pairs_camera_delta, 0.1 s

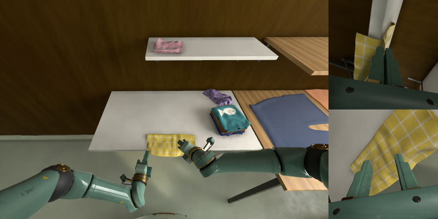R 95 177 652, -26 -4 96, 76 61 23, 37. L -89 234 690, 14 -58 80, 1 -81 -59, 2. Base. Head 0 48. Camera 1444, 0 -67 -74

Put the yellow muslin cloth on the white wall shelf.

R: position x=-29 y=-14 z=+9 rotation rx=-3.5 ry=+1.8 rz=-8.5 | L: position x=+0 y=+0 z=+0 grip=-2 | base forward=+0 left=+0 turn_left=+0.0
